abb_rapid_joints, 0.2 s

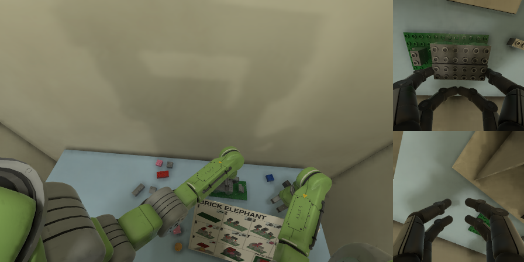R joints 23 -33 50 78 141 117 -6, 357 -314 130, 0 0 -100, -56 83 0, 24, tips 18 -20 146, 18 20 146, -18 20 146, -18 -19 146. L joints -37 0 43 37 23 -89 -22, 451 -65 71, 10 0 -99, -7 100 -1, 88, tips 18 54 146, 18 -50 146, -18 -7 139, -18 6 139. Torso joints 833. Base. Camera 103 11 929, 57 10 -81, 17 -99 0
T_ROB_R: MoveAbsJ [22.9,-33.4,50.4,78.4,140.8,117.3,-6.2], vmax, fine, tool0;
T_ROB_R: g_MoveTo 23.8;
T_ROB_R: Set_thumb [18.4,-19.9,146.3];
T_ROB_R: Set_index [18.4,20.0,146.3];
T_ROB_R: Set_middle [-18.4,19.7,146.3];
T_ROB_R: Set_ring [-18.4,-19.4,146.1];
T_ROB_L: MoveAbsJ [-37.2,-0.4,42.8,37.4,22.7,-89.4,-21.8], vmax, fine, tool0;
T_ROB_L: g_MoveTo 88.3;
T_ROB_L: Set_thumb [18.3,53.8,146.0];
T_ROB_L: Set_index [18.4,-50.5,146.4];
T_ROB_L: Set_middle [-18.4,-6.8,139.1];
T_ROB_L: Set_ring [-18.4,5.5,139.0];
Set_torso [832.8];
Set_base [0.0,0.0,0.0];

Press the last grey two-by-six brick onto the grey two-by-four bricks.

T_ROB_R: MoveAbsJ [22.9,-33.3,50.4,78.3,140.8,117.3,-6.2], vmax, fine, tool0;
T_ROB_R: g_MoveTo 24.0;
T_ROB_R: Set_thumb [18.4,-20.3,146.2];
T_ROB_R: Set_index [18.4,20.1,146.1];
T_ROB_R: Set_middle [-18.4,19.2,146.3];
T_ROB_R: Set_ring [-18.4,-18.9,146.2];
T_ROB_L: MoveAbsJ [-37.3,-0.4,42.5,37.3,22.5,-89.0,-21.8], vmax, fine, tool0;
T_ROB_L: g_MoveTo 73.7;
T_ROB_L: Set_thumb [18.4,15.0,140.1];
T_ROB_L: Set_index [18.4,3.9,131.5];
T_ROB_L: Set_middle [-18.4,-1.9,137.0];
T_ROB_L: Set_ring [-18.4,0.7,136.8];
Set_base [0.0,0.2,0.0];
